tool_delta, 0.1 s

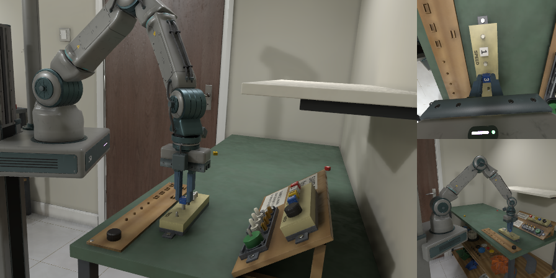R -42 301 754, 0 100 0, 95 0 -31, 18. Base. Camera 1164, 1 20 98, 100 -6 0

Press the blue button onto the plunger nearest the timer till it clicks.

R500500500500500500491 B500500500
